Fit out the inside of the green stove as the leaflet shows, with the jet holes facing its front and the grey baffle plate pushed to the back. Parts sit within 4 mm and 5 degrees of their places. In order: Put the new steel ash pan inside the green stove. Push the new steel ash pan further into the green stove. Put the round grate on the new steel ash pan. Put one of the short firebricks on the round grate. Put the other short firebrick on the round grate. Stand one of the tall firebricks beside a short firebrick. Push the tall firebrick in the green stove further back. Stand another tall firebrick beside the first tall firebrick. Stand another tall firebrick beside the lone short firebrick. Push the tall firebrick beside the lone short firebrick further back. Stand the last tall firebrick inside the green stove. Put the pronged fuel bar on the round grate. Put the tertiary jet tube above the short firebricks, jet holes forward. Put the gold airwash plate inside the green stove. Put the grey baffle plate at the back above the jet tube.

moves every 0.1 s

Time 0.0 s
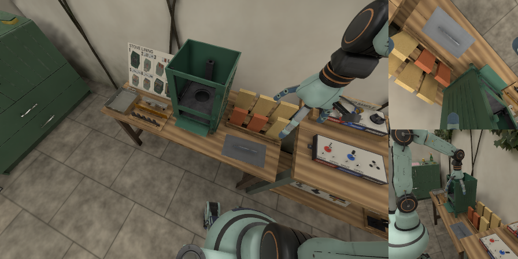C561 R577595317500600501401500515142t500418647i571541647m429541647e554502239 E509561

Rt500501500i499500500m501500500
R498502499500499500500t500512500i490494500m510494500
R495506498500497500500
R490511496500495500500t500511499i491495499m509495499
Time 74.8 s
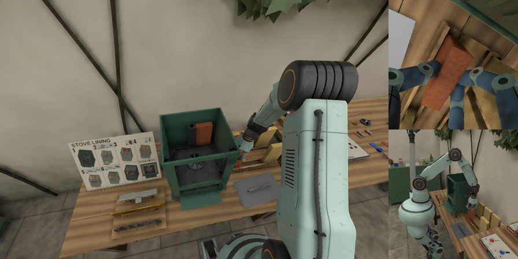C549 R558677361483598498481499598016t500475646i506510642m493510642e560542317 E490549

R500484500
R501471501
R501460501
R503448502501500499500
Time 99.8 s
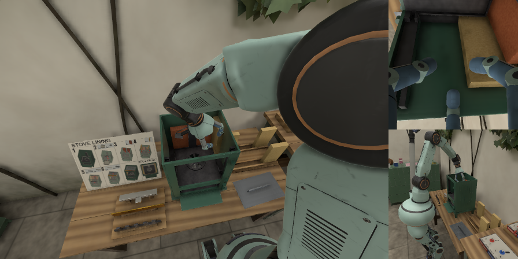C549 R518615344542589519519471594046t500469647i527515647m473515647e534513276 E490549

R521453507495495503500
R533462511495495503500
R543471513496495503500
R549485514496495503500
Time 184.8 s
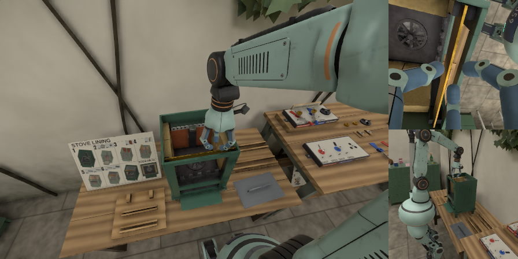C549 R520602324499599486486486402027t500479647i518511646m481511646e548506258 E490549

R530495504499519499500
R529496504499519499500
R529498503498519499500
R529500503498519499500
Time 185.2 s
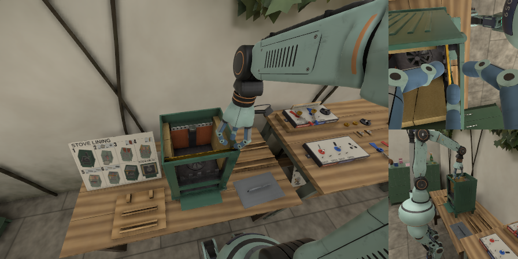C549 R533600326495599484459484410027t500479647i518511646m481511646e549506256 E490549

R529502503499519498500
R528504503499518498500
R527508503498518499500
R527512503498519499500
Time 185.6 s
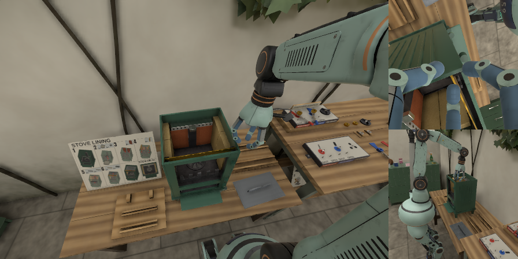C549 R545602327492598484435482426027t500479647i518511646m481511646e550506258 E490549

R526515502499519498500
R524518501499519498500
R521521501499519498500
R520524501498519498500
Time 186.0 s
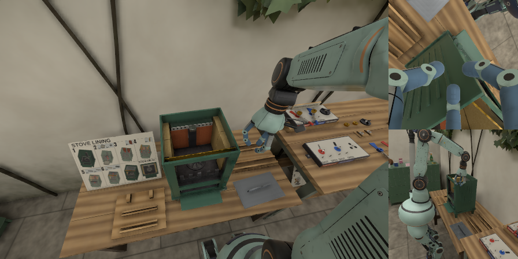C549 R556610328489598484416482448027t500479647i518511646m481511646e551507262 E490549

R519526501498519499500
R519528501498519499500
R517529500499518498500
R517530500499519498500
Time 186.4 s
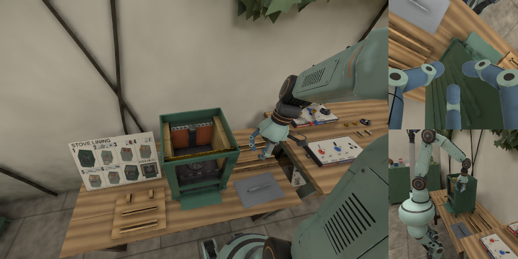C549 R564622329486598485405483475027t500479647i518511646m481511646e554509270 E490549

R516531500498519498500
R515531500498519498500
R515532500499519498500
R515533499499518498500
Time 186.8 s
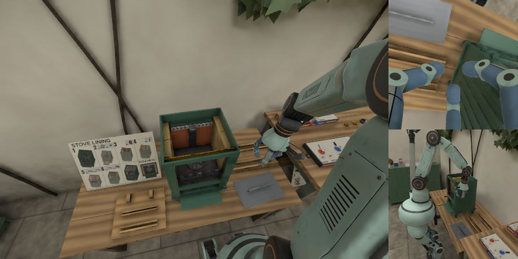C549 R571636329484598487401484504027t500479647i518511646m481511646e559513280 E490549

R515533499498519499500
R514533500498519499500
R514534500499519498500
R514534499499519498500
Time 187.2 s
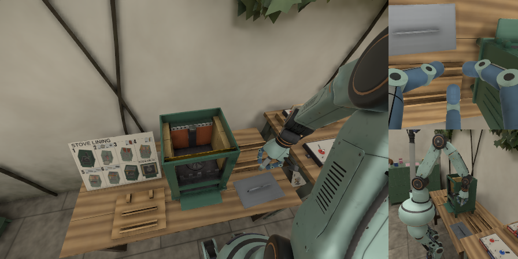C549 R577651329482598489406487532027t500479647i518511646m481511646e565519290 E490549

R513534499498519498500
R513535499498519498500
R512534499499518498500
R512534499499519498500
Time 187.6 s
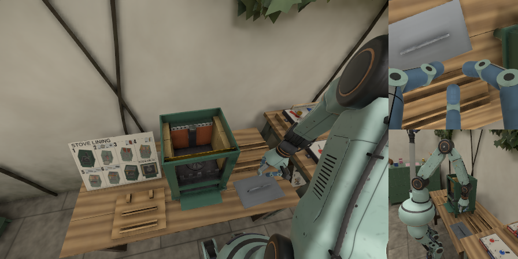C549 R582664328481598491417490555027t500479647i518511646m481511646e573528300 E490549

R512534499498519498500
R511534499498518498500
R511534499498519498500
R510534499498519498500
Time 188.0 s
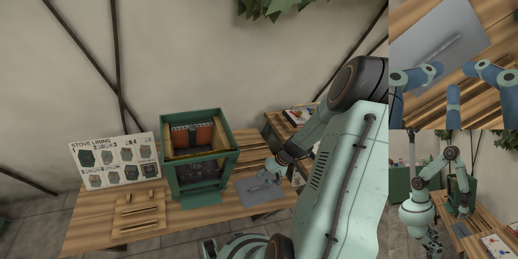C549 R588681328481598493439494579027t500479647i518511646m481511646e581538308 E490549

R509533500498518498500
R509532500499518497500
R507529499499517498500
R505525499499515498500
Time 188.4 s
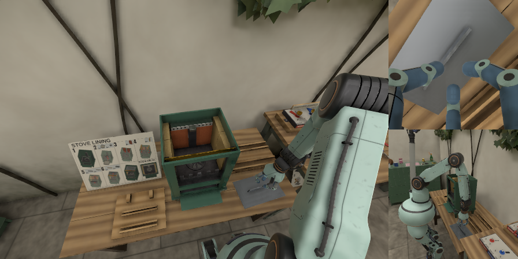C549 R591695328483598495463498593027t500479647i518511646m481511646e587550314 E490549

R503518500499510499500
R502511500499506499500
R501505500500503499500
R500502500
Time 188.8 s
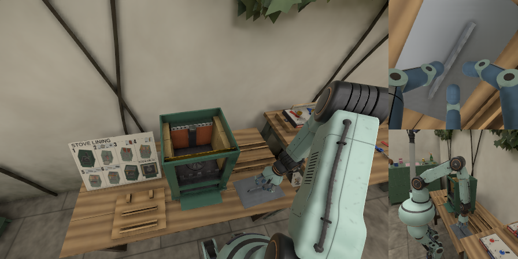C549 R593701328484599496473500596027t500479647i518511646m481511646e588554317 E490549

R500500500500500500500
hold
hold
R500506500
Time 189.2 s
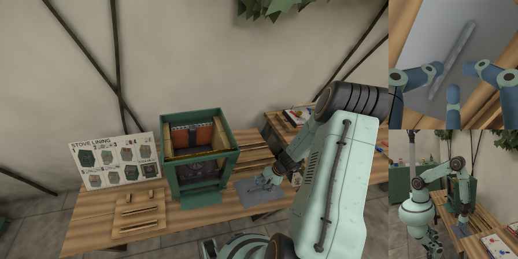C549 R593701328484599496473500596027t500479647i518511646m481511646e588554317 E490549

R500514500
R500520500
R500522500t500505500i496498500m504498500
R500518500
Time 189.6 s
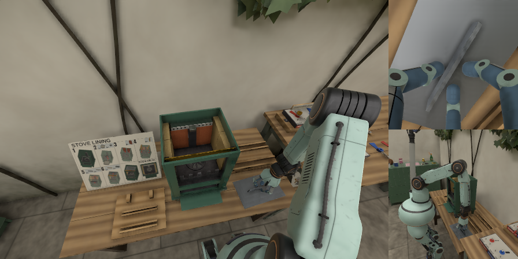C549 R593708328484599496473500596025t500480647i518510646m482511646e590562320 E490549

R500514499t500505500i496498500
R500507500t500505500i496498500m504498500
R500502500t500505500i496498500m504498500
Rt500505500i496498500m504498500
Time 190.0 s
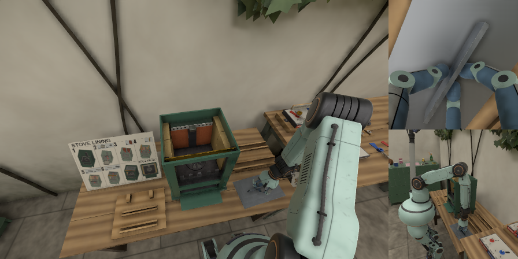C549 R593712328484599496473500596014t500486647i513508646m487508646e591565321 E490549

Rt500505500i496497500m504497500
Rt500500499i496497500m504497500
Rt500500499i496497500m499500500
Ri495496499
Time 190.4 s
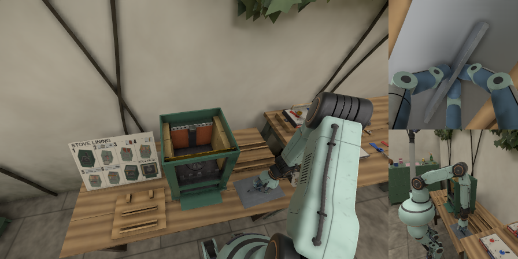C549 R593712328484599496473500596009t500487647i510507647m489507647e591565321 E490549

Ri494496499
Ri496496499m501499500
Rt500510495i488491491m513492493
Rt500519489i478485481m524486484
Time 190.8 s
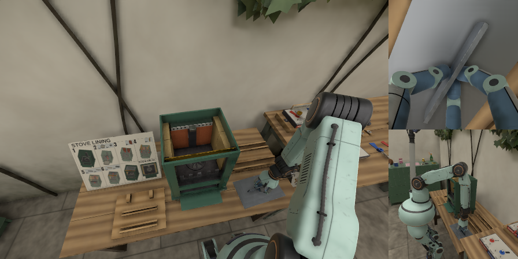C549 R593712328484599496473500596006t500488646i506506647m490507646e591565321 E490549

Rt500525484i471481473m528483476
Ri474482476
R501492500m525484478
R500484500i475482477
